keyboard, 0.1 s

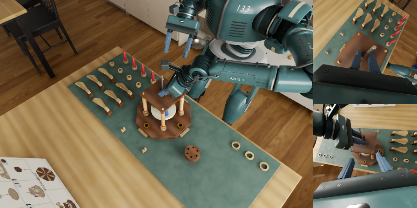R 45 564 671, -29 76 -58, -90 0 44, 65. L -4 655 564, -56 79 27, 44 0 90, 22. Base. Camera 833, -4 79 61, 100 5 0

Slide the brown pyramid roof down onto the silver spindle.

L> x1
